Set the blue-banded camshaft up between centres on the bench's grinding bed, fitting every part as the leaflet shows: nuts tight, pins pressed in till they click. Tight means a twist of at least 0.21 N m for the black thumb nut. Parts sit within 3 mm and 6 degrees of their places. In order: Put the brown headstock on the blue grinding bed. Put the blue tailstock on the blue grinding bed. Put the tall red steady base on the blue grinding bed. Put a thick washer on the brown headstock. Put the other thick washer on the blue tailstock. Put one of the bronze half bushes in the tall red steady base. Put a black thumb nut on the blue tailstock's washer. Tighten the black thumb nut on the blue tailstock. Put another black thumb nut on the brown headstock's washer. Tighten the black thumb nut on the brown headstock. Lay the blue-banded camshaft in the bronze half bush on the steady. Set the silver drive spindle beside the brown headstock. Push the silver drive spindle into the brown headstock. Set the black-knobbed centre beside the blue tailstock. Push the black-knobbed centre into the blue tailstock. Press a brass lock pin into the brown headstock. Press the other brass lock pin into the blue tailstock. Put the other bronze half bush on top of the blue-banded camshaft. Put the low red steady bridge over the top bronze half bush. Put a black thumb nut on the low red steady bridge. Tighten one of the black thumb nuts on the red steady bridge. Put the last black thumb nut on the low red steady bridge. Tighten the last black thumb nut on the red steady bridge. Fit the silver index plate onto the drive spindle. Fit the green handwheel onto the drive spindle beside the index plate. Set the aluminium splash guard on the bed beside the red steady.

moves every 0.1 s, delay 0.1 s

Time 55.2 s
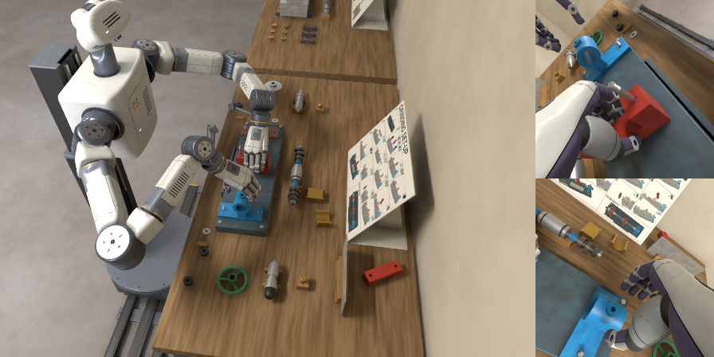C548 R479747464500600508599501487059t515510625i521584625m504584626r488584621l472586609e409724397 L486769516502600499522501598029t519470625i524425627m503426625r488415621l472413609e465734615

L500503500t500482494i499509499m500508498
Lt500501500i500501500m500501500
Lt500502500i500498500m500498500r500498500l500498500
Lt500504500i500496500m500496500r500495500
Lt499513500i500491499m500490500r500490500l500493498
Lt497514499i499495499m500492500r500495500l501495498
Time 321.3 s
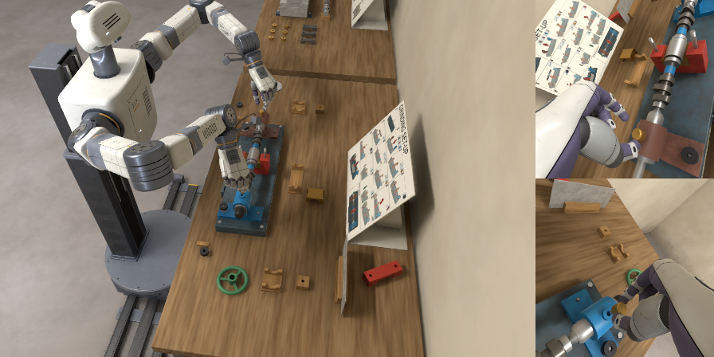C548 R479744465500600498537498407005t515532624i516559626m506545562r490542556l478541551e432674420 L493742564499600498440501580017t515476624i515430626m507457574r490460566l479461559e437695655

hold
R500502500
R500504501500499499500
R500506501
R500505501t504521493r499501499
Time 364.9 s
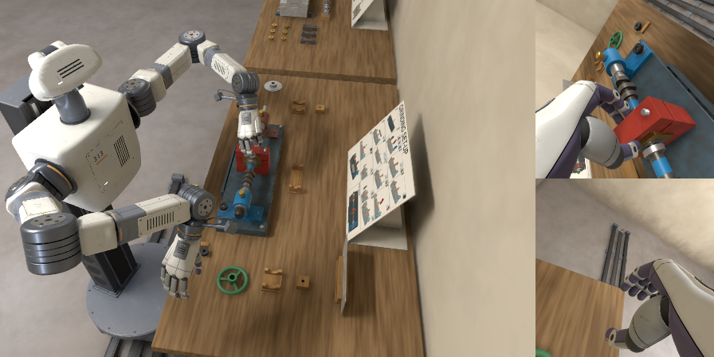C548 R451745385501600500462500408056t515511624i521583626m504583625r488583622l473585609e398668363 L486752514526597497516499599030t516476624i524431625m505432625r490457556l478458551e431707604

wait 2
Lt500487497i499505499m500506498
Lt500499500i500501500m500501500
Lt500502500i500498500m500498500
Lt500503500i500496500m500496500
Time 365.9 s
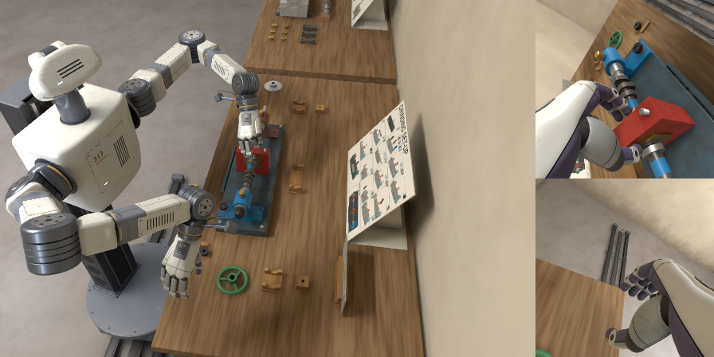C548 R451745385501600500462500408056t515511624i521583626m504583625r488583622l473585609e398668363 L486752514526597497516499599047t515485624i524422625m505423625r490459558l478460553e431707604

Li500501500l500500502
Lr500500504l500500502
L500496500r500500502
L500488500r500500502
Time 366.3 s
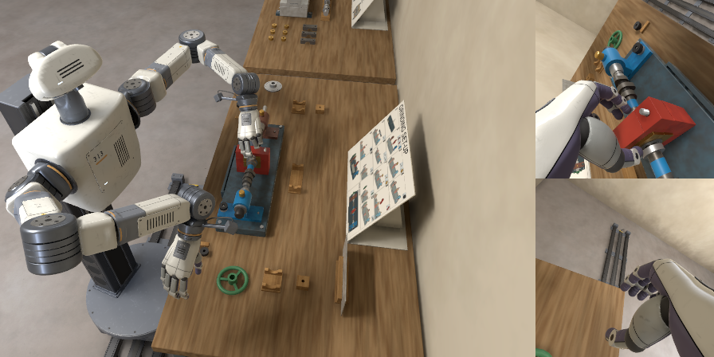C548 R451745385501600500462500408056t515511624i521583626m504583625r488583622l473585609e398668363 L486752515526597497516499599048t515485624i524422625m506422625r490459564l478460557e431707604

L500481500l501500501
L500480500r500500502
L500485500l500500501
L500492500
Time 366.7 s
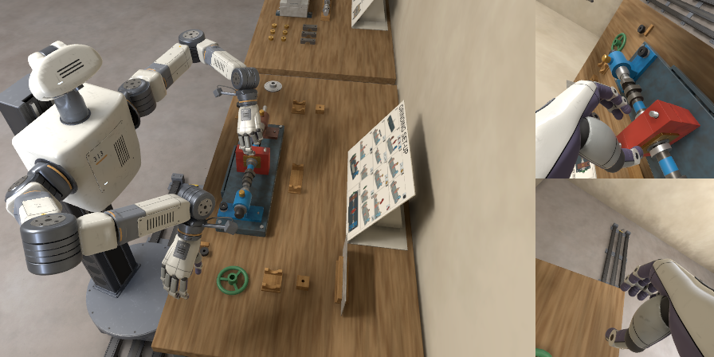C548 R451745385501600500462500408056t515511624i521583626m504583625r488583622l473585609e398668363 L486746515526597497516499599048t515485624i524422625m506422625r490459566l479460558e432707604

Ll500501501
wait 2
Rm500499500
Rt500495501i499506501m500489496r500495498l500499500
Rt500487501i497514501m501474483r500479490l502485500
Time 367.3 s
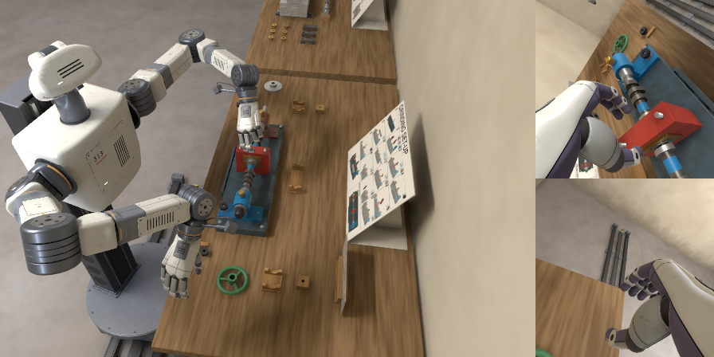C548 R451745385501600500462500408056t515511624i521583626m504582625r488583622l473585609e398668363 L486744515526597497516499599048t515485624i524422625m506422625r490459566l478461560e432706604

Rt500481499i495518499m501467465r501460469l505462487
Rt500482498i495516497m502474456r502464454l506457466
Ri497509497r502481457l504471456
Rm501496485r501495479l501491466
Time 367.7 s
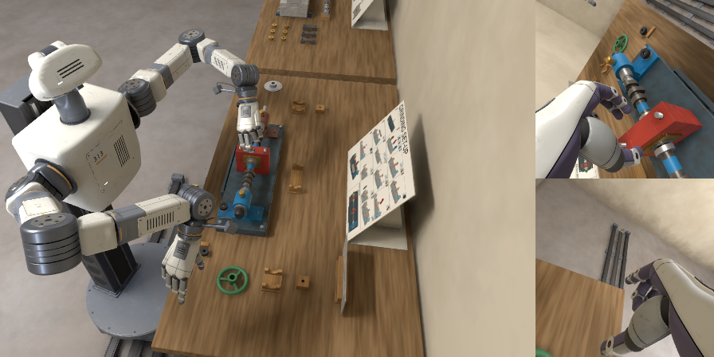C548 R451745385501600500462500408069t515490624i516603625m506545583r489541582l478541586e398668363 L486744515526597497516499599048t515485624i524422625m506422625r490459566l478461560e432706604

Rm500499495l501500486
Rr500500498l501500497
R500502503500502500500t500515502i500489502r500501496l500501497
R500506511500505500500t500516502
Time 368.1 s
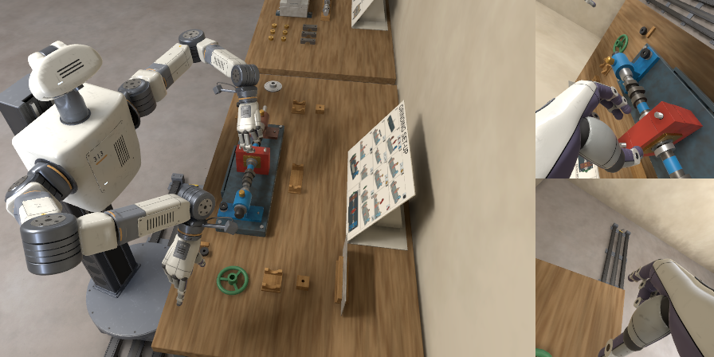C548 R451745385501600500461500408071t515488623i515605624m506544574r490540569l479538563e399668363 L486744514526597497516499599048t515485624i524422625m506422625r490459566l478461560e432706604

R500510520500509500500t500514501i500487501
R500514529500513500500t500509500i500489500
R499518535500517500500t500509499i500490499
R499519538500518500500t500510500i500489500
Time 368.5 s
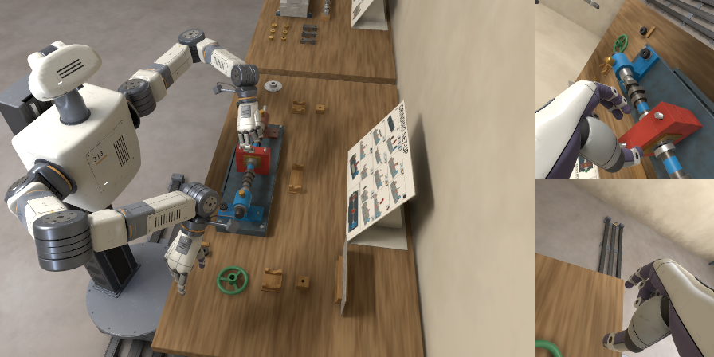C548 R450749393501600499449500414044t515506625i515588626m506544574r490540566l478539560e407671369 L486744514526597497516499599048t515485624i524422625m506422625r490459566l478461560e432706604

R499520539501518501500t500510500i500488500
R500520538501518501500t500503500i500495500
R500520538501519500500t501514498i502484498m500500498r500500498l501500498e524513523
R500520539500519500500t500502500i500498500m501500500r500500499l501500500
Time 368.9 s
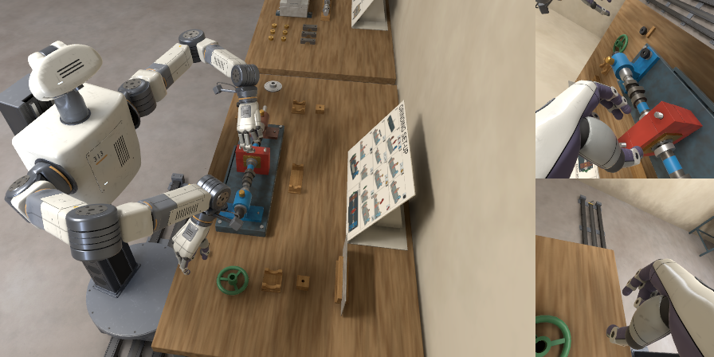C548 R450757408500600499430500429029t515516625i515577625m506543574r490540566l478539560e417676377 L486744515526597497516499599048t515485624i524422625m506422625r490459566l478461560e432706604

R499520539501519500500t500502500i500497500
R499520539501518500500t500496501i499505501m500500501r500500501
R499520537501517500500
R499521535500516500500t500499500
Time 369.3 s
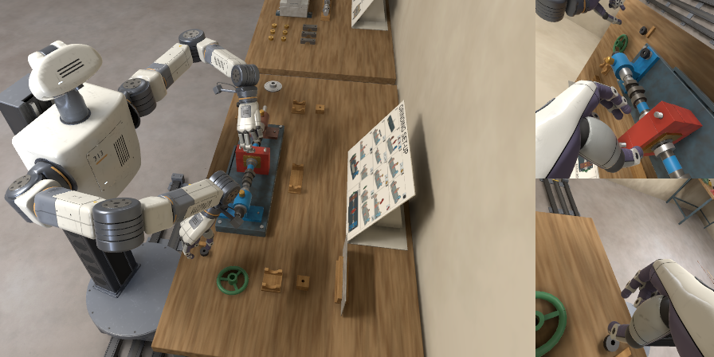C548 R450764424500600499414500449024t515519625i515573625m507543574r490540566l479539560e425683386 L486744515526597497516499599048t515485624i524422625m506422625r490459566l478461560e432706604

R500521527501513500500
R500521515501508500500
R500518505
hold
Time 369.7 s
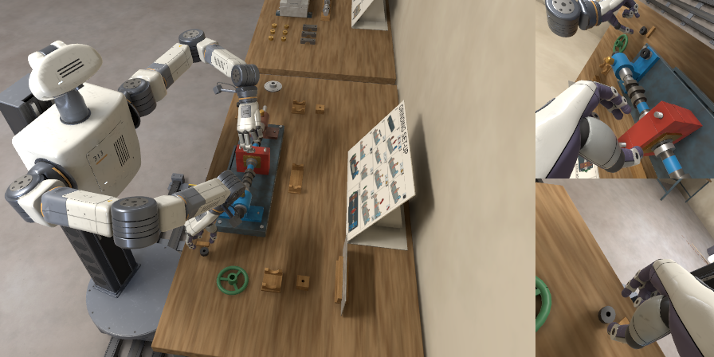C548 R450773433500600500407500463025t515519625i515574626m506543574r490540566l479539560e428689390 L486744515526597497516499599048t515485624i524422625m506422625r490459566l478461560e432706604

R500503500
L500500500
hold
hold
R500507500
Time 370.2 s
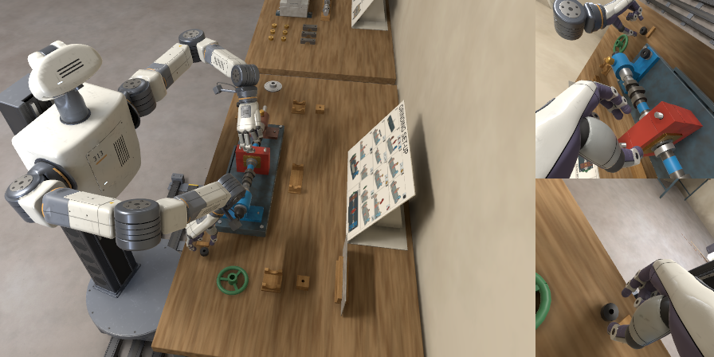C548 R450774433500600500407500463025t515519625i515574626m506543574r490540566l479539560e428690390 L486744514526597497516499599048t515485624i524422625m506422625r490459566l478461560e432706604

R500516500
R500520500
R501518500
R500511500
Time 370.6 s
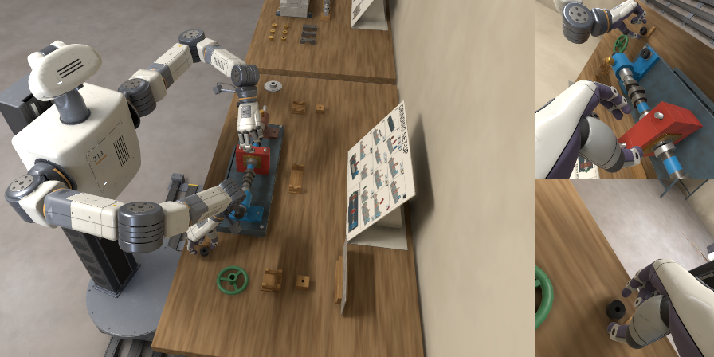C548 R450781433500600500407500463025t515519625i515574626m506543574r490540566l479539560e429694390 L486744514526597497516499599048t515485624i524422625m506422625r490459566l478461560e432706604

hold
hold
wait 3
Rt500506500i500494500
hold
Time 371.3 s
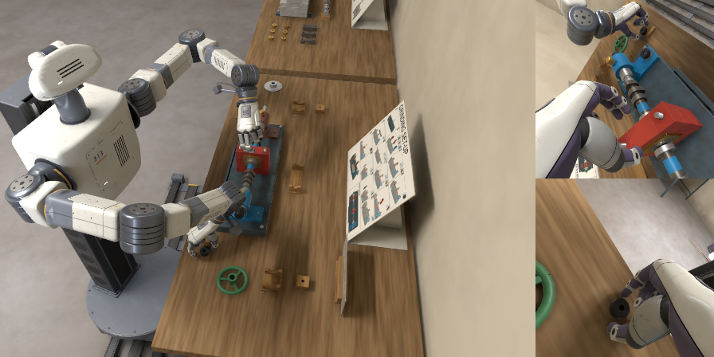C548 R450782433500600500407500463025t515519625i515574626m506543574r490540566l479539560e430694391 L486744514526597497516499599048t515485624i524422625m506422625r490459566l478461560e432706604

Rt500506500i500494500
Rt500505500i500494500
Rt500505500i500494500
Rt500505500i500494500
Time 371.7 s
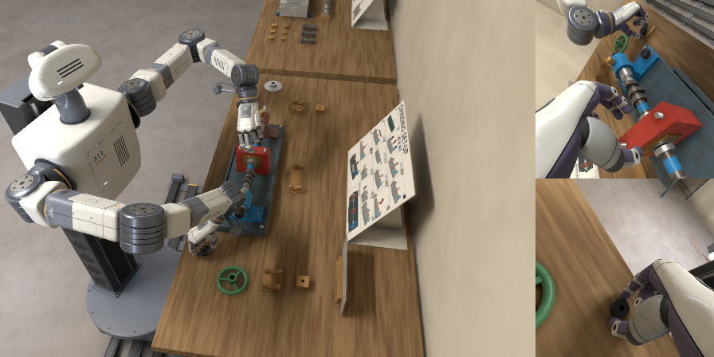C548 R450782433500600500407500463014t515526625i515567626m506543574r490540566l479539560e430694391 L486744514526597497516499599048t515485624i524422625m506422625r490459566l478461560e432706604

Rt500503499i500496499
Rt500509497i501491497m500500498r500500498l500500498
Rt501514496i502486495m500500497r500500497l500500497
Rt501515496i502486496m500500497
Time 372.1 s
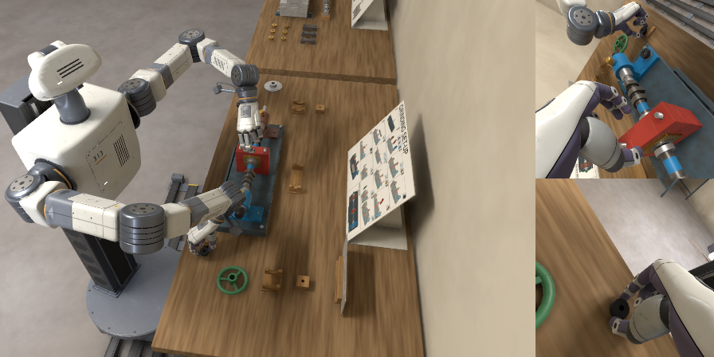C548 R450782433500600500407500463012t515527624i515565625m506544573r490540565l479539559e430694391 L486744514526597497516499599048t515485624i524422625m506422625r490459566l478461560e432706604

Rt501515496i502486496m500500497r500500497l501500497
Rt501513497i502488497m500500497r500500497
Rt500508498i501492498m500500497l501501498
Rt501506499i501494499m500500497r500500497l500500498
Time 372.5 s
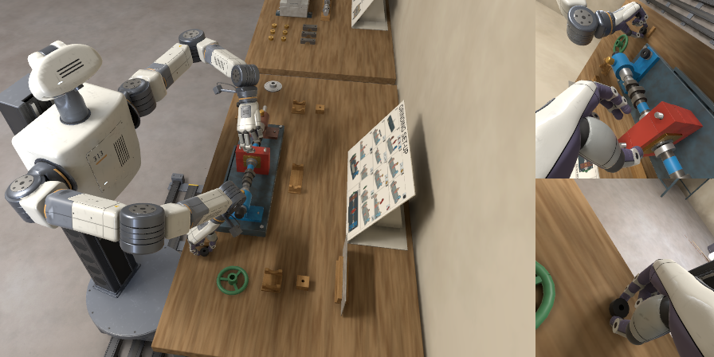C548 R450782433500600500407500463012t515528624i515565625m506544569r490540561l479539556e430694391 L486744514526597497516499599048t515485624i524422625m506422625r490459566l478461560e432706604

Rm500500497l500500498
R500498500i501493498m500500497r500501498l500501498 L500499500
R501488500t500507498m500501498 L500490500
R501475500 L500479500
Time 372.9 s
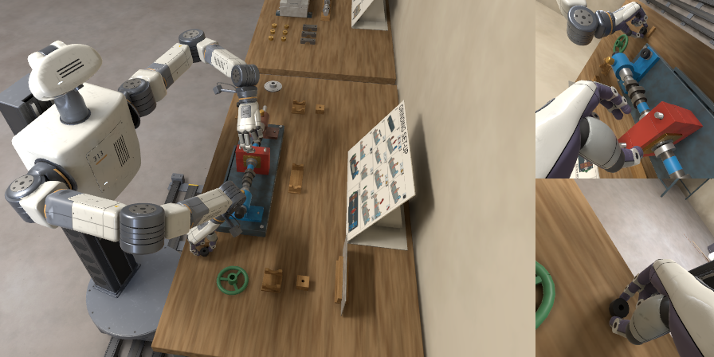C548 R450781433500600500407500463013t516527624i515565626m506544565r490540559l479540553e429694390 L486744514526597497516499599048t515485624i524422625m506422625r490459566l478461560e432706603

R503460501500498500500r499502499 L500474500
R504449503500496500500 L500477500
R509444505500493500500 L500485500
R512443507500491500500t500509498i501492498
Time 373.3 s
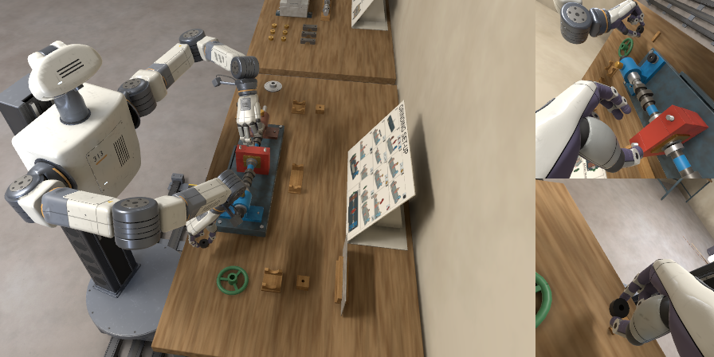C548 R451765433500600500409500460013t515527624i515565625m506545565r490542558l479541553e427684390 L486735514526597497516499599048t515485624i524422625m506422625r490459566l478461560e434705603

R517445509499488500500t500510498i501490498m500500499r500501499l500501499
R518450510499487500500t501511497i502489497
R517460509499488500500t501513497i502487496r500501498e499480521
R513471507500490500500t501514497i502486496m500500499l500500499e500488515
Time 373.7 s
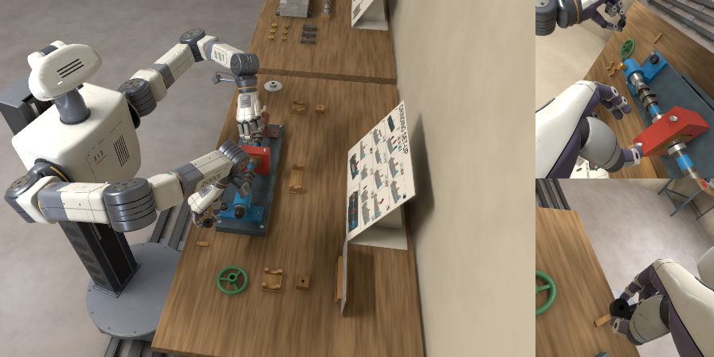C548 R457744437500600500416500446012t515528624i516565626m506545564r490543557l478542552e426674397 L486734514526597497516499599048t515485624i524422625m506422625r490459566l478461560e434705603

R508484504t501512497i501488496
Rt501508498i501493498
Rt501506499i501494499
Rm500500501r500500501l501500501
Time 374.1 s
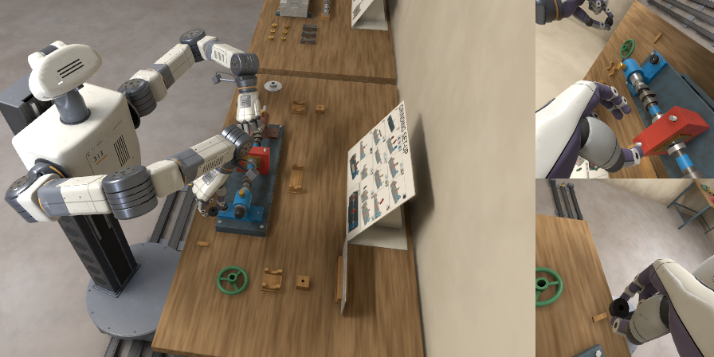C548 R460739438500600500420500440012t515528624i515564625m507545563r490543556l478542551e426673399 L486734514526597497516499599048t515485624i524422625m506422625r490459566l478461560e434706603

hold
Rm500500502r500499501l501499501 B500503502
B497511509
B493525519
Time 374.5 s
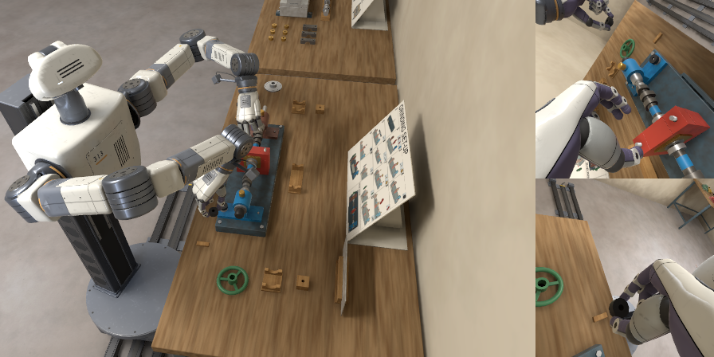C548 R460739439500600500420500440013t515527624i515565626m507545564r490542557l479541552e427673401 L486734515526597497516499599048t515485624i524422625m506422625r490459566l478461560e433706605

B490539529
B488552538
B487559544
B488563547
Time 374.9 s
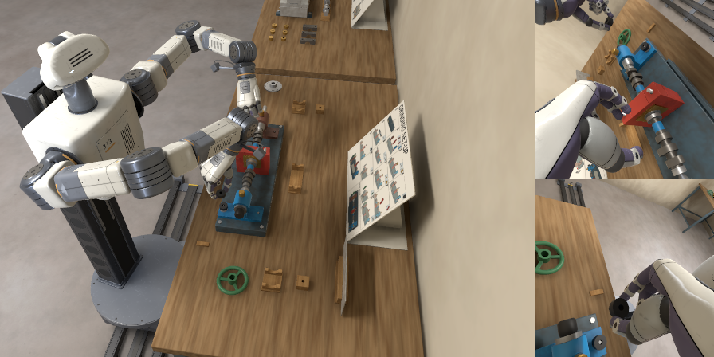C548 R466739465500600500426500433013t515527624i515565626m507545565r490542557l479541552e438673428 L485734544526597499507499600048t515485624i524422625m506422625r490459566l478461560e423706631

B491562547
B493558543
B495549537
B498537527
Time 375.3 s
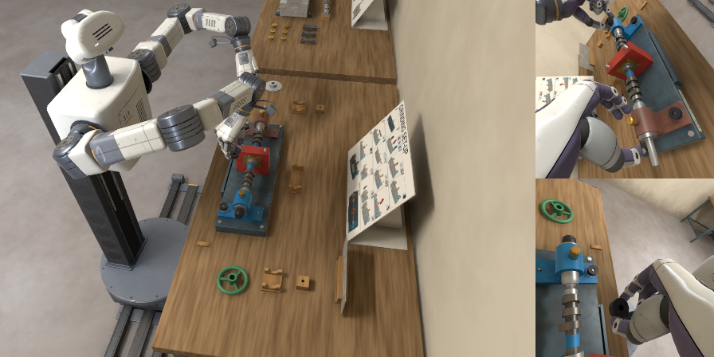C548 R473739501500600500434500425013t515527624i515565626m507545565r490542557l479541552e448673455 L482734581526597502496499600048t515485624i524422625m506422625r490459566l478461560e413706656

B500522517
hold
hold
hold
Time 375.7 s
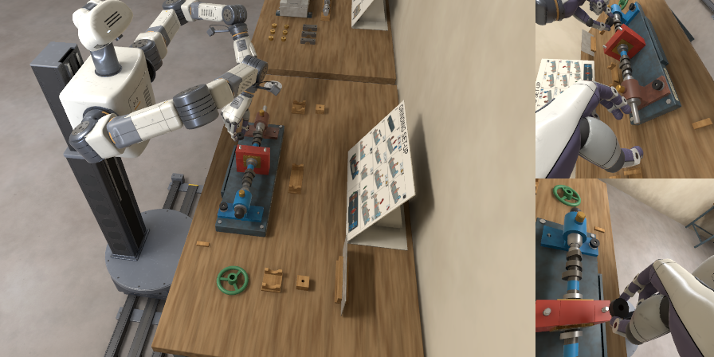C548 R475739518500600499438500421013t515527624i515565626m507545565r490542557l479541552e453673470 L481735598526597503490500599048t515485624i524422625m506422625r490459566l478461560e407706669

hold
hold
hold
hold
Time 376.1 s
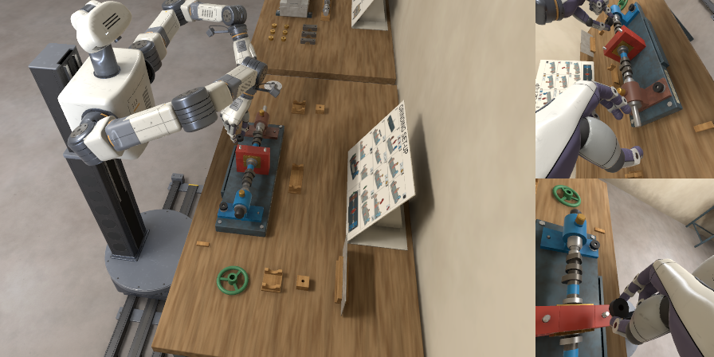C548 R475739517500600500438500421013t515527624i515565626m507545565r490542557l479541552e453673470 L480734597526597503490499600048t515485624i524422625m506422625r490459566l478461560e407706669

hold
hold
hold
R500505500
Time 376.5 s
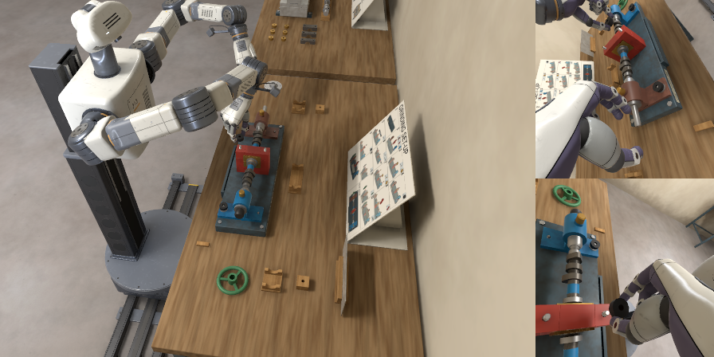C548 R475739517500600500438500421013t515527624i515565626m507545565r490542557l479541552e453673470 L480734597526597504490499600048t515485624i524422625m506422625r490459566l478461560e407706669

R500511500
R500514499
R500512499
hold
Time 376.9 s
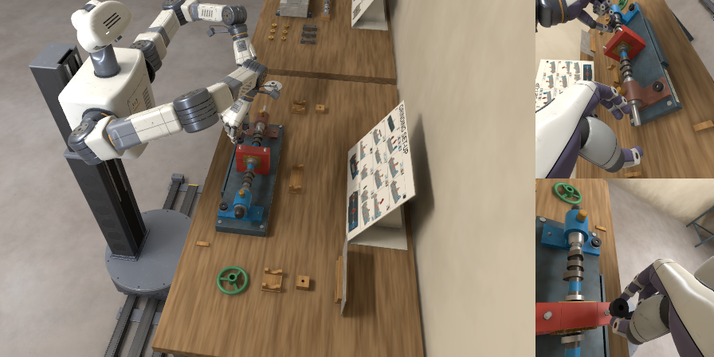C548 R475743517500600500438500421013t515527624i515565626m507545565r490542557l479541552e454675470 L480734597526597503490499600048t515485624i524422625m506422625r490459566l478461560e407706669

R499503500
hold
R500500500
hold
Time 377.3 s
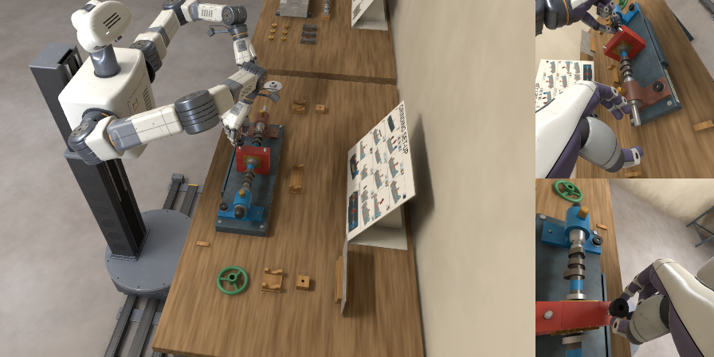C548 R475744517501600500438500421013t515527624i515565626m507545565r490542557l479541552e454676470 L480734597526597503490499600048t515485624i524422625m506422625r490459566l478461560e407706669

R500500500
R500502500500499501500
R500503500
R500504500
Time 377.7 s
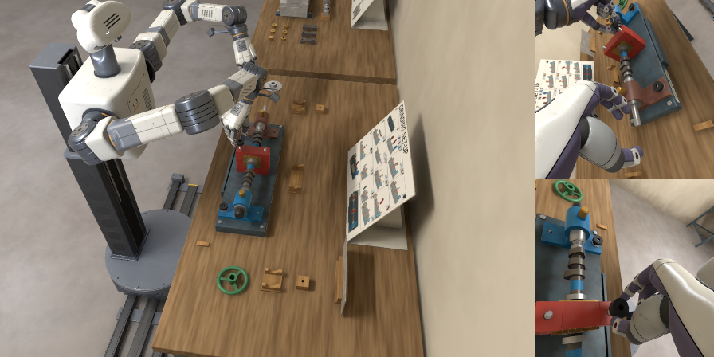C548 R475744516500600500439500421013t515527624i515565626m507545565r490542557l479541552e454676470 L480734597526597503490499600048t515485624i524422625m506422625r490459566l478461560e407706669

R500504500
R500504500
R500504500
R500505500
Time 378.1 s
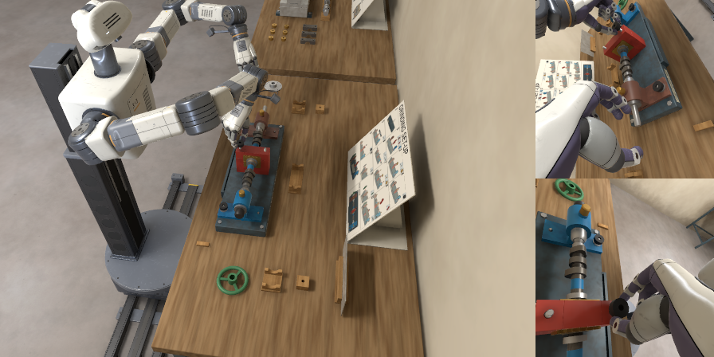C548 R475746516500600500439500421013t515527624i515565626m507545565r490542557l479541552e454677470 L480734597526597503490499600048t515485624i524422625m506422625r490459566l478461560e407706669

R500505500
R500505500
hold
hold
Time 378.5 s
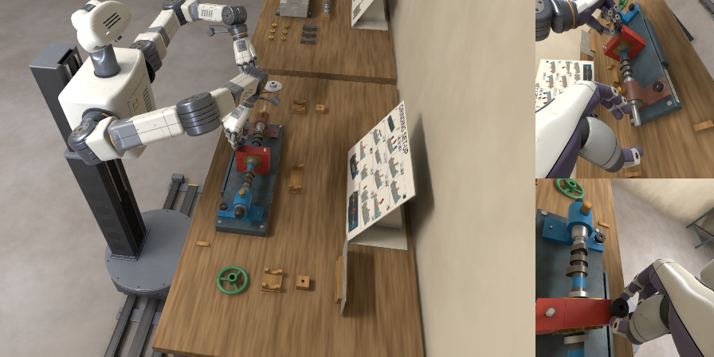C548 R475748517500600500439500421013t515527625i515565626m507545565r490542557l479541552e455678470 L480734597526597503490499600048t515485624i524422625m506422625r490459566l478461560e407706669

R500501500t501508498i501492498r500500501
Rt501507498i501493498
Rt501508498
Rt501514496i502487496
Rt500501500i500499500m500500502r500500501l500500501
Rt500495500i500505500m500500503r500499502l500499502
Rt496495500i504505500m500500503r500499503l500499503
Rt489499500i510501500m500500503
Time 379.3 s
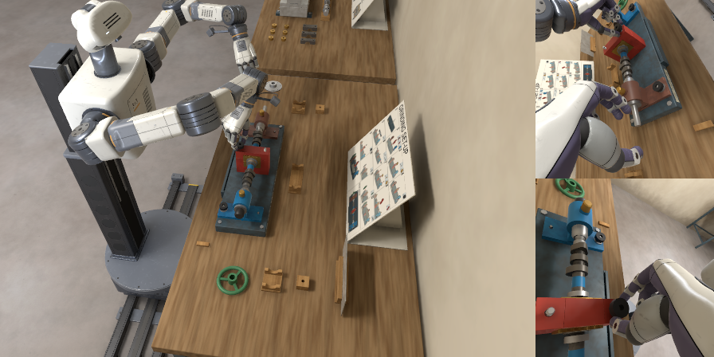C548 R475748517500600500439500421016t515525624i516567625m507544567r490541560l478540554e455678470 L480734597526597503490499600048t515485624i524422625m506422625r490459566l478461560e407706669

Rt485505500i515496500r500500502
Rt486508500i513492500m500500502l501500501
Rt494509500i506491500r500500502l501500501
Rt504512500i497488498m500500501
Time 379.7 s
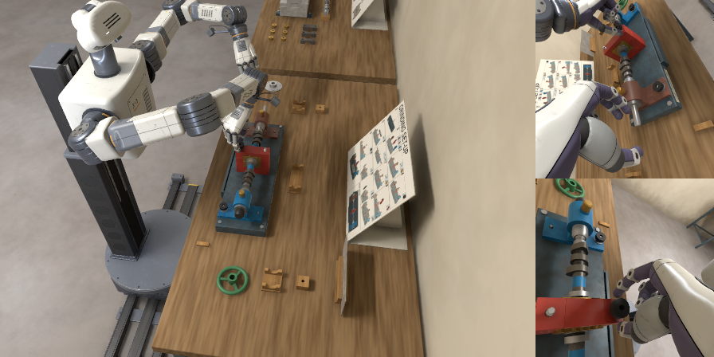C548 R475748517500600500439500421010t499529624i532563626m507544570r490541562l479540556e455678470 L480734597526597503490499600048t515485624i524422625m506422625r490459566l478461560e407706669

Rt511515499i492485496m500500501l500500501
Rt513509499i492488496
hold
Rt512508499i493489496m500500501r500500501
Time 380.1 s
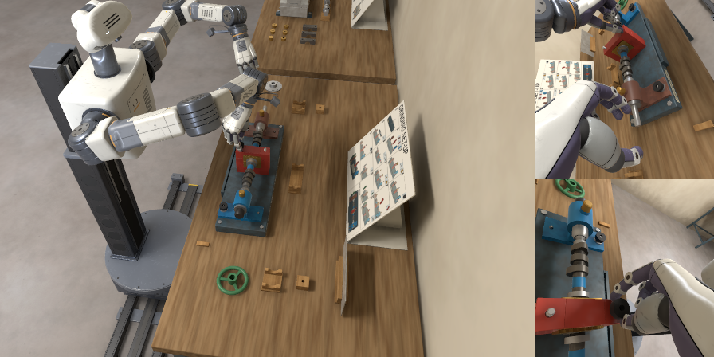C548 R475748516500600500439500421003t503534625i529559626m507544571r490541563l479540557e455678470 L480734597526597503490499600048t515485624i524422625m506422625r490459566l478461560e407706669

Rt512509498i493488495
Rt512510497i493488495
Rt512512496i493487495l501500501
Rt512513495i493487494
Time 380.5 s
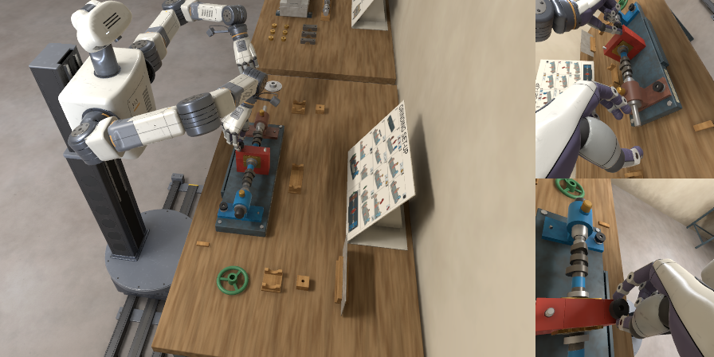C548 R475748516500600500439500421008t508530625i524562626m507544572r490541564l479540557e455678470 L480734597526597503490499600048t515485624i524422625m506422625r490459566l478461560e407706669

Rt511514495
Rt510515495i497485495
Rt503499499i497501500
Rt502497500i498503501
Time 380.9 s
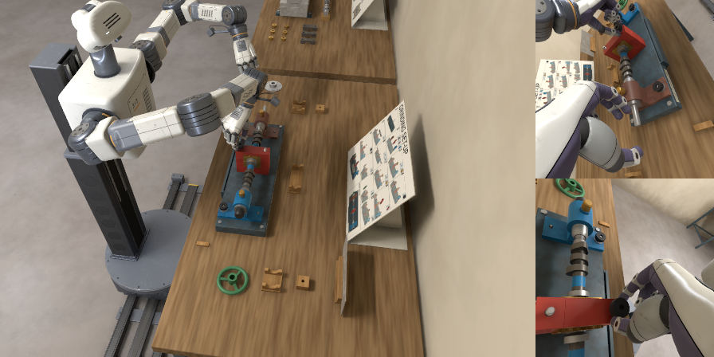C548 R475748517500600500439500421011t516528625i516564626m507544572r490541564l479540558e455678470 L480734597526597503490499600048t515485624i524422625m506422625r490459566l478461560e407706669

Rt501495500i499505500
Rt499496500i501504500
Rt492498500i507502500
Rt485503500i513497500
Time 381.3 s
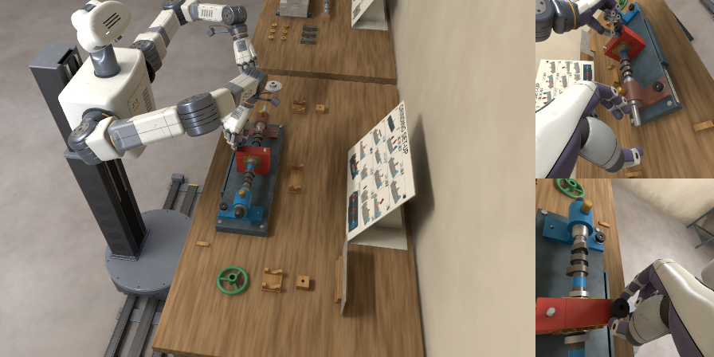C548 R475748516500600500439500421018t516523624i516569626m507544572r490541564l479540558e455678470 L480734597526597503490499600048t515485624i524422625m506422625r490459566l478461560e407706669

Rt483507500i515493500
Rt489509500i510492499
Rt500511499i502490498
Rt509514499i494487497
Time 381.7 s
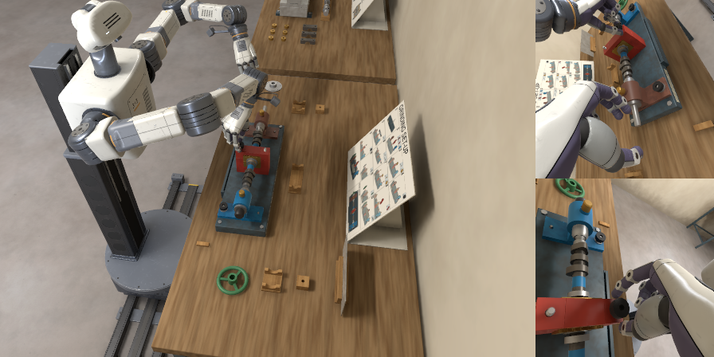C548 R475748517500600500439500421008t498530625i532562626m507544572r490541564l479540558e455678470 L480734597526597503490499600048t515485624i524422625m506422625r490459566l478461560e407706669

Rt512515498i492485496
Rt512507500i493489497
Rt512507499
Rt512508498i493489495
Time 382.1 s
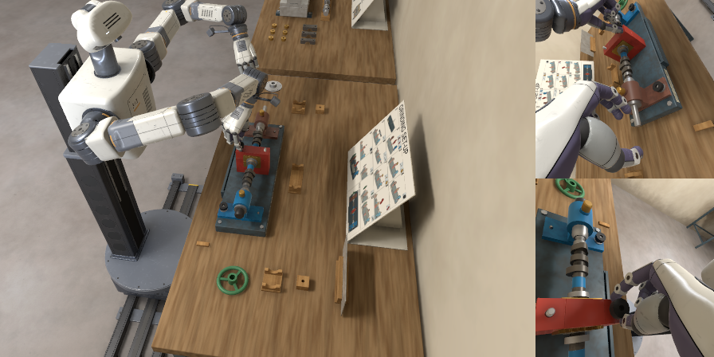C548 R475748516500600500439500421002t503534625i529559626m507544572r490541564l479540558e455678470 L480734597526597503490499600048t515485624i524422625m506422625r490459566l478461560e407706669

Rt513509497i493489495
Rt513511496i493489494
Rt513512496i493488495
Rt513513496i494487495
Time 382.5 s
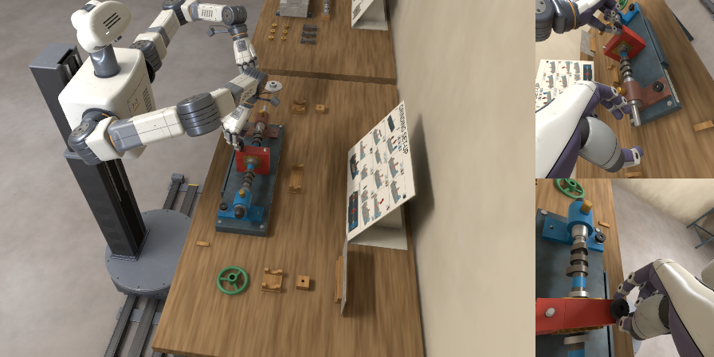C548 R475748516500600500439500421008t508530625i523562626m507544572r490541564l479540558e455678470 L480734597526597503490499600048t515485624i524422625m506422625r490459566l478461560e407706669

Rt511515495
Rt509516495i498485496
Rt503498499i497503500
Rt502495500i498505500
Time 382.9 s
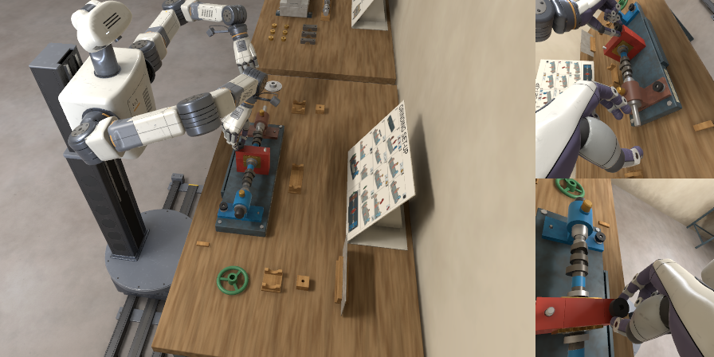C548 R475748517500600500439500421012t516527625i516564626m507544572r490541564l479540558e455678470 L480734597526597503490499600048t515485624i524422625m506422625r490459566l478461560e407706669

Ri499506500
Rt495497500i504504500
Rt487501500i511499500
Rt483506500i516494500
